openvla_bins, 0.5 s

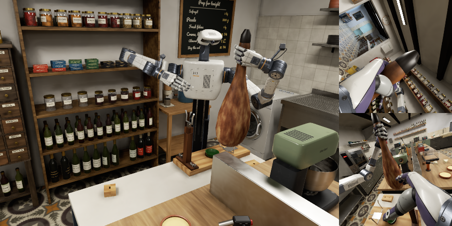R 82 -166 1427, 77 46 45, 41 19 -89, 96, tips 16 -12 123, 21 106 124, 4 106 125, -12 107 121, -28 104 102. L 329 -320 1190, -55 -54 64, 76 -1 65, 0, tips 17 -43 119, 22 -57 118, 5 -37 100, -9 -32 101, -23 -38 101. Base. Camera 841, 3 -94 -34

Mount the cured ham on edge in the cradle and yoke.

127 129 127 128 128 128 255 128 128 128 128 128 128 128 128 128 128 128 128 128 128 128 128 128 128 128 128 128 0 128 128 128 128 128 128 128 128 128 128 128 128 128 128 128 74 185 122
